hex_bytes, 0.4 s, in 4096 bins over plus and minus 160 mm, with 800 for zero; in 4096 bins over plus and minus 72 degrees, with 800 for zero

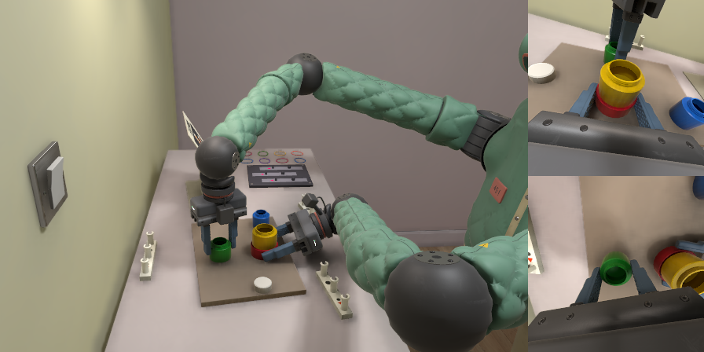R -87 548 837, 0 100 0, 89 0 47, 48. L 14 570 864, -92 37 -13, -14 0 99, 61. Camera 597, 1 41 91, 100 -2 0

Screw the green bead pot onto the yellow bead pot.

7D08B45037FE80337598D8007FF8008008008007FE
